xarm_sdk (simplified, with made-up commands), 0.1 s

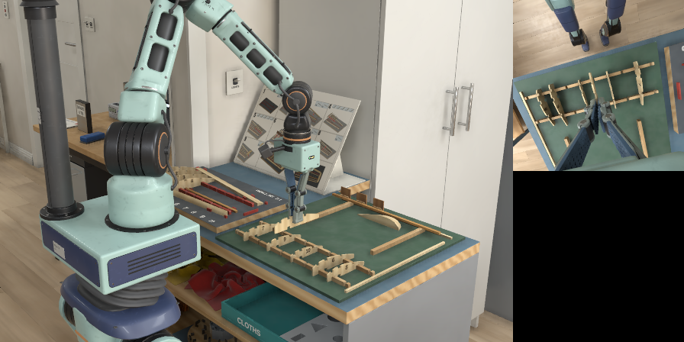R 407 -60 101, 0 0 -100, 0 100 0, 2. Base. Camera -592 -1081 701, 62 72 -33, 76 -65 -1
arm.set_servo_cartesian([407.1, -60.1, 100.9, 180.0, -0.1, -179.9])
arm.set_gripper_position(12)
base.move(0.0, 0.0, 0.0)

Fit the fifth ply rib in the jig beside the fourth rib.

arm.set_servo_cartesian([409.8, -39.2, 115.1, 180.0, 0.0, -179.9])
arm.set_gripper_position(0)
base.move(0.1, 0.0, 0.0)
